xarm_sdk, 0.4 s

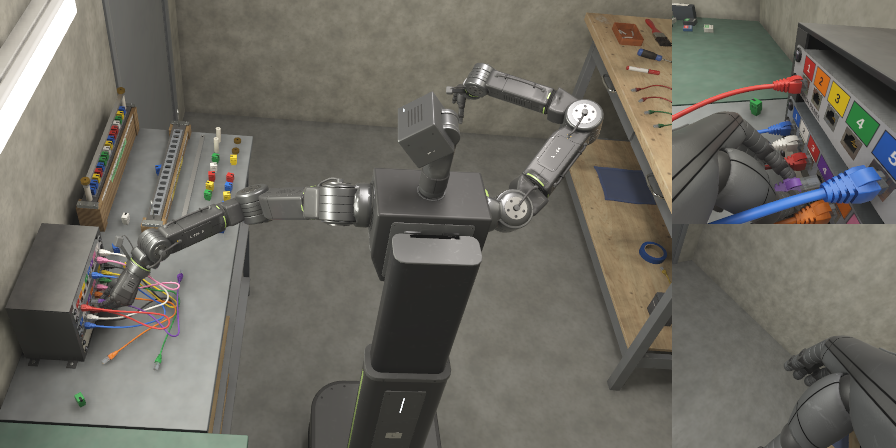R 545 -159 354, 0 0 -100, 100 0 0, 81, tips 13 -10 103, 18 89 104, 3 90 105, -11 90 102, -24 88 86. L -19 800 107, 5 70 -71, 100 1 8, 3, tips 11 -27 104, 13 -49 106, 5 -38 52, -9 -36 47, -18 -35 43. Base. Camera -1159 343 1588, 70 -7 -71, -2 -100 8
right.set_servo_cartesian([544.9, -159.1, 353.5, -179.9, 0.1, 89.9])
right.set_gripper_position(850)
right.move_thumb(12.5, -10.3, 103.3)
right.move_index(17.8, 89.0, 104.3)
right.move_middle(3.3, 89.6, 105.3)
right.move_ring(-10.6, 89.9, 102.2)
right.move_little(-23.7, 87.8, 85.8)
left.set_servo_cartesian([-18.9, 800.1, 107.3, 173.7, -44.6, 94.9])
left.set_gripper_position(34)
left.move_thumb(10.7, -27.5, 104.1)
left.move_index(13.3, -48.5, 105.5)
left.move_middle(5.3, -38.1, 52.4)
left.move_ring(-8.8, -35.8, 47.0)
left.move_little(-18.3, -34.9, 42.5)
base.move(0.0, 0.0, 0.0)

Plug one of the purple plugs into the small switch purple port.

right.set_servo_cartesian([544.9, -159.2, 353.5, -179.9, 0.1, 89.9])
left.set_servo_cartesian([-18.3, 808.9, 107.5, 173.7, -44.6, 94.9])
left.set_gripper_position(0)
left.move_thumb(13.3, -39.5, 100.4)
left.move_index(15.6, -36.4, 100.6)
left.move_middle(5.3, -38.2, 52.4)
left.move_ring(-9.0, -36.0, 46.9)
left.move_little(-17.9, -34.9, 42.5)
base.move(0.1, -0.1, 0.0)
